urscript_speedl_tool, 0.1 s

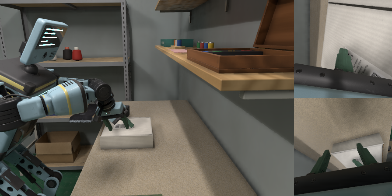R -132 378 878, 26 90 35, -96 20 20, 70. L -95 472 1121, 71 70 4, -70 71 -5, 0. Base. Camera 561, 0 27 96, 100 1 0

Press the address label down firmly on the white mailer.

speedl(in_tool([0.000, 0.000, 0.000, 0.00, 0.00, 0.00]), a=5) # right
rq_move(94) # right
speedl(in_tool([0.016, -0.020, -0.022, 0.00, 0.00, 0.00]), a=5) # left
rq_move(254) # left
set_base([0.000, 0.000, 0.00])
